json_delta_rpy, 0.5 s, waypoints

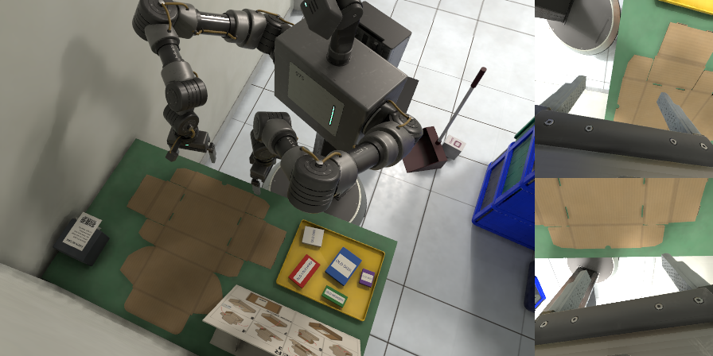R 490 -156 233, 0 0 -100, 59 -81 0, 110. L 359 27 177, 0 0 -100, 92 38 0, 110. Base. Camera 727 449 1310, -29 -33 -90, -73 68 -1

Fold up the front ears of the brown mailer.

{"right": {"position": {"x": -0.1, "y": -1.4, "z": -0.3}, "rotation": {"roll": 0.1, "pitch": 0.0, "yaw": 0.0}}, "left": {"position": {"x": 0.4, "y": -1.0, "z": -0.4}, "rotation": {"roll": 0.1, "pitch": 0.0, "yaw": 0.0}}, "base": {"forward": -0.2, "left": 0.0, "turn_left": 8.2}}
